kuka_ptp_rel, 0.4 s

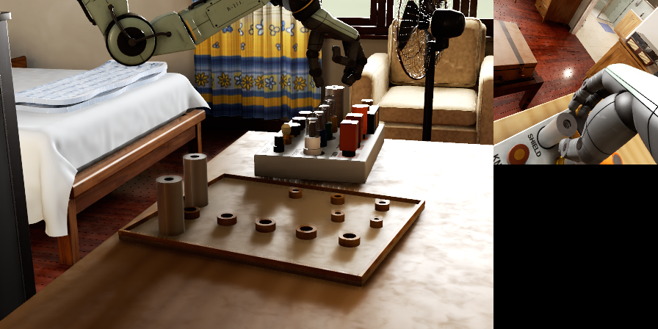R joints -30 21 96 3 -79 -2, 607 344 157, 1 2 -100, 83 55 2, 47, tips 19 23 148, 31 90 150, 7 89 150, -13 49 72. Torso joints 737. Camera 911 -1252 433, -29 91 -28, 95 30 -2

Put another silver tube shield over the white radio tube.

PTP_REL {A1 4.09, A2 -5.01, A3 13.70, A4 -2.37, A5 -8.80, A6 2.94}
GRIP(49.3)
SET_thumb({thumb_x -0.3, thumb_y -1.0, thumb_z -0.7})
SET_index({index_x 0.1, index_y 1.2, index_z 0.1})
SET_middle({middle_x 1.0, middle_y 0.4, middle_z 0.0})
SET_ring({ring_x 0.1, ring_y -0.3, ring_z 3.3})
